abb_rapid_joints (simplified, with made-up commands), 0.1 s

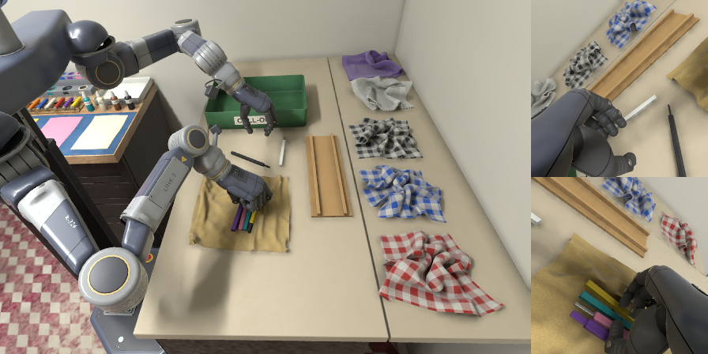R joints 32 71 -84 106 37 -91 73, 502 -91 11, 0 0 -100, 100 -10 0, 9, tips 18 30 106, 18 64 108, 6 43 74, -10 40 66, -22 39 60. L joints 46 88 -82 107 61 -76 55, 514 137 77, -1 0 -100, -99 14 1, 32, tips 15 -22 125, 21 -72 126, 4 -67 124, -12 -69 121, -28 -72 109. Torso joints 562. Base. Camera 602 -637 641, -7 71 -70, 100 4 -7
T_ROB_R: MoveAbsJ [32.4,71.2,-83.9,106.0,37.5,-90.9,72.8], v10, fine, tool0;
T_ROB_R: g_MoveTo 8.6;
T_ROB_R: Set_thumb [17.6,30.1,106.3];
T_ROB_R: Set_index [17.6,64.1,107.9];
T_ROB_R: Set_middle [5.8,43.2,74.2];
T_ROB_R: Set_ring [-9.8,40.4,66.2];
T_ROB_R: Set_little [-21.7,38.7,60.0];
T_ROB_L: MoveAbsJ [45.6,88.1,-82.3,106.8,60.9,-75.7,54.5], v10, fine, tool0;
T_ROB_L: g_MoveTo 32.3;
T_ROB_L: Set_thumb [14.7,-22.4,124.7];
T_ROB_L: Set_index [20.9,-72.2,126.0];
T_ROB_L: Set_middle [4.0,-67.3,123.8];
T_ROB_L: Set_ring [-12.4,-69.3,120.9];
T_ROB_L: Set_little [-27.8,-71.6,109.3];
Set_torso [562.3];
Set_base [0.0,0.0,0.0];

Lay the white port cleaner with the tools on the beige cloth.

T_ROB_R: g_MoveTo 8.8;
T_ROB_R: Set_thumb [17.6,30.0,106.2];
T_ROB_R: Set_index [17.5,64.2,107.8];
T_ROB_R: Set_middle [5.7,43.3,74.4];
T_ROB_R: Set_ring [-9.8,40.4,65.8];
T_ROB_R: Set_little [-21.5,38.6,60.0];
T_ROB_L: g_MoveTo 58.2;
T_ROB_L: Set_thumb [14.7,7.6,124.7];
T_ROB_L: Set_index [15.9,-100.2,126.0];
T_ROB_L: Set_middle [6.0,-45.3,86.8];
T_ROB_L: Set_ring [-10.4,-40.3,86.9];
T_ROB_L: Set_little [-20.8,-41.6,88.3];
